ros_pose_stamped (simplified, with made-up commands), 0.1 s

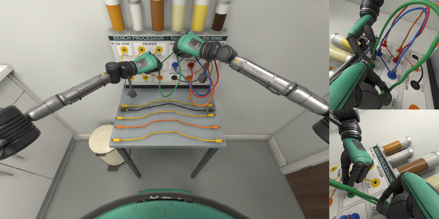R 646 -53 252, 69 29 -66, 20 80 57, 0, tips 16 36 125, 16 53 125, 6 44 67, -10 42 60, -22 40 54. L 645 31 172, 67 -37 -64, -9 82 -57, 0, tips 16 -38 125, 17 -54 126, 7 -45 63, -10 -41 57, -22 -42 51. Base. Head 0 50. Camera 92 0 579, 60 0 -80, 0 -100 0
right_pose: {position: {x: 0.6460, y: -0.0528, z: 0.2524}, orientation: {x: 0.204, y: 0.888, z: 0.241, w: 0.334}}
right_gripper: {position: 0.0000}
right_thumb: {thumb_x: 0.0156, thumb_y: 0.0361, thumb_z: 0.1249}
right_index: {index_x: 0.0164, index_y: 0.0535, index_z: 0.1248}
right_middle: {middle_x: 0.0063, middle_y: 0.0440, middle_z: 0.0675}
right_ring: {ring_x: -0.0097, ring_y: 0.0418, ring_z: 0.0600}
right_little: {little_x: -0.0216, little_y: 0.0402, little_z: 0.0542}
left_pose: {position: {x: 0.6454, y: 0.0306, z: 0.1722}, orientation: {x: -0.150, y: 0.893, z: -0.264, w: 0.331}}
left_gripper: {position: 0.0000}
left_thumb: {thumb_x: 0.0162, thumb_y: -0.0378, thumb_z: 0.1250}
left_index: {index_x: 0.0165, index_y: -0.0544, index_z: 0.1264}
left_middle: {middle_x: 0.0066, middle_y: -0.0445, middle_z: 0.0629}
left_ring: {ring_x: -0.0099, ring_y: -0.0415, ring_z: 0.0567}
left_little: {little_x: -0.0217, little_y: -0.0417, little_z: 0.0508}
base: {forward: 0.0000, left: 0.0000, turn_left: 0.000}
head: {pan: 0.002, tilt: 0.873}

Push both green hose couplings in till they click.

right_pose: {position: {x: 0.6507, y: -0.0586, z: 0.2540}, orientation: {x: 0.209, y: 0.885, z: 0.239, w: 0.340}}
right_gripper: {position: 0.0003}
right_thumb: {thumb_x: 0.0167, thumb_y: 0.0592, thumb_z: 0.1159}
right_index: {index_x: 0.0196, index_y: 0.0356, index_z: 0.1168}
right_middle: {middle_x: 0.0062, middle_y: 0.0440, middle_z: 0.0675}
right_ring: {ring_x: -0.0098, ring_y: 0.0413, ring_z: 0.0604}
right_little: {little_x: -0.0214, little_y: 0.0402, little_z: 0.0539}
left_pose: {position: {x: 0.6511, y: 0.0370, z: 0.1748}, orientation: {x: -0.156, y: 0.891, z: -0.260, w: 0.337}}
left_gripper: {position: 0.0002}
left_thumb: {thumb_x: 0.0196, thumb_y: -0.0741, thumb_z: 0.1072}
left_index: {index_x: 0.0242, index_y: -0.0178, index_z: 0.1062}
left_middle: {middle_x: 0.0066, middle_y: -0.0444, middle_z: 0.0628}
left_ring: {ring_x: -0.0100, ring_y: -0.0421, ring_z: 0.0559}
left_little: {little_x: -0.0214, little_y: -0.0417, little_z: 0.0506}
base: {forward: 0.0001, left: 0.0000, turn_left: 0.000}
